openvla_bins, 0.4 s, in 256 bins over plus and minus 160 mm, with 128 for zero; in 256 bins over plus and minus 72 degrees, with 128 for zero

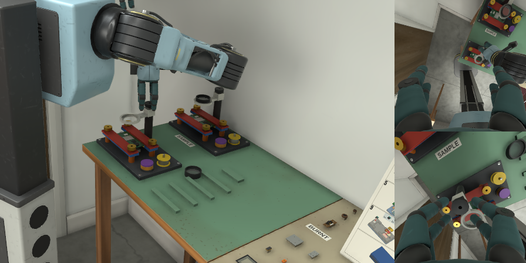R -154 -89 1498, -8 89 45, 16 46 -87, 39, tips 19 -27 131, 19 28 131, -19 27 131, -19 -27 131. L -257 -383 1430, -8 89 45, 86 29 -42, 112, tips 19 66 131, 19 -66 131, -19 -66 131, -19 66 131. Base. Camera 759, 8 -89 -45

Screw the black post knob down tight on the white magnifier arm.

132 130 124 135 50 88 88 128 128 128 128 128 128 128 128 128 128 128 128 128 128 128 128 128 128 255 128 128 128 128 128 128 128 128 128 128 128 128 128 128 128
